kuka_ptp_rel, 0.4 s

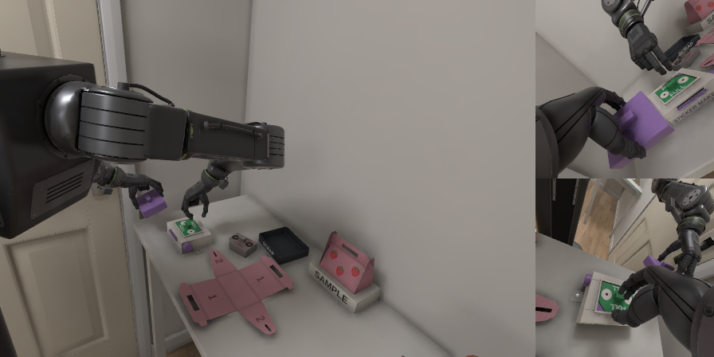R joints 73 36 -103 77 115 -58 -86, 482 -134 100, 3 -10 -99, -41 91 -10, 25, tips 13 20 104, 20 58 105, 5 58 105, -8 34 55, -18 33 49. L joints 10 25 -35 107 27 -43 -1, 485 38 114, 26 -23 -94, -72 60 -34, 69, tips 13 2 104, 20 -80 105, 5 -80 105, -9 -36 47, -19 -35 43. Torso joints 891. Base. Camera -305 -516 639, 89 19 -42, 25 -96 9

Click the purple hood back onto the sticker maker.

R: PTP_REL {A1 2.60, A2 7.80, A3 -4.95, A4 9.12, A5 -12.15, A6 14.74, A7 34.17}
R: GRIP(25.3)
R: SET_little({little_x 0.9, little_y 0.0, little_z 1.1})
L: PTP_REL {A1 3.36, A2 -8.08, A3 -2.95, A4 -2.49, A5 -5.34, A6 -8.32, A7 3.04}
L: GRIP(54.4)
